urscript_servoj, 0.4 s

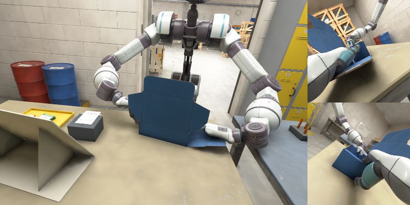R joints 67 44 -51 86 117 -56 -79, 726 -123 31, 11 45 -89, 2 89 46, 12, tips 22 43 152, 29 75 153, 6 74 154. L joints 67 41 -52 72 126 -72 -87, 709 164 -19, -9 -50 -86, 0 86 -51, 35, tips 72 -128 92, 38 -177 120, 6 -190 125. Torso joints 459. Base. Camera 1394 99 498, -87 -23 -44, -28 96 6
servoj([1.1684, 0.7685, -0.8899, 1.4970, 2.0471, -0.9836, -1.3786]) # right
rq_move(230) # right
set_thumb([0.022, 0.043, 0.152]) # right
set_index([0.029, 0.075, 0.153]) # right
set_middle([0.006, 0.074, 0.154]) # right
servoj([1.1736, 0.7138, -0.9034, 1.2511, 2.1956, -1.2484, -1.5106]) # left
rq_move(181) # left
set_thumb([0.072, -0.128, 0.092]) # left
set_index([0.038, -0.177, 0.120]) # left
set_middle([0.006, -0.190, 0.125]) # left
set_torso([0.459])
set_base([0.000, 0.000, 0.0000])

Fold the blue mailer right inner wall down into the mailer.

servoj([1.1692, 0.8393, -0.9483, 1.6822, 1.7742, -0.7789, -1.2839]) # right
rq_move(255) # right
set_thumb([0.022, 0.047, 0.152]) # right
set_index([0.030, 0.076, 0.153]) # right
set_middle([0.006, 0.072, 0.153]) # right
servoj([1.1823, 0.7108, -0.9247, 1.2447, 2.1663, -1.2427, -1.4912]) # left
rq_move(212) # left
set_thumb([0.073, -0.128, 0.092]) # left
set_index([0.041, -0.173, 0.125]) # left
set_middle([0.002, -0.183, 0.133]) # left
set_base([0.000, 0.000, 0.0003])
